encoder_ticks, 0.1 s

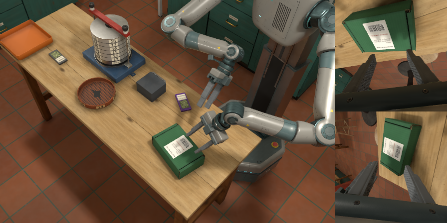R joints 62 12 -88 123 19 -101 6, 549 73 243, 68 16 -72, -73 1 -69, 60. L joints 52 41 -60 102 57 -68 47, 684 177 190, 39 -32 -86, 16 95 -28, 70. Torso joints 861. Base. Camera 1237 699 1420, -36 -47 -80, -81 59 2
2755,2183,1043,3445,2268,900,2114,60,2641,2520,1367,3211,2694,1270,2578,70,861,0,0,2048

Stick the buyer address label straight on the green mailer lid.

done
